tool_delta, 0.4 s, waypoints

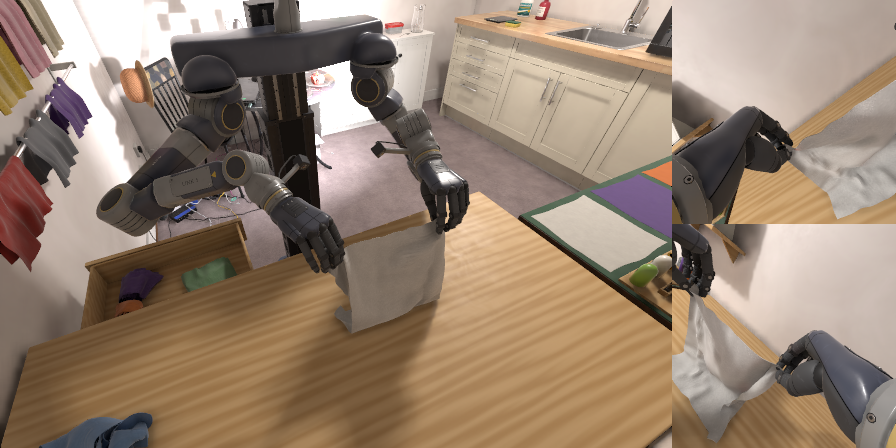R -18 444 392, 39 87 -30, 62 -49 -61, 0, tips 16 43 122, 21 56 125, 4 54 124, -13 52 122, -28 53 109. L 204 447 480, 10 87 -48, -25 49 84, 0, tips 14 -43 123, 21 -55 125, 4 -54 124, -13 -50 122, -28 -52 110. Base. Camera 1449, -2 67 74, 100 3 0

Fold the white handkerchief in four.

R507511446502508490501t500505498i499495499m500500500r500500500l500500500 L508491444499502498500t502494498i499505498m500501500l500500500 B500500500
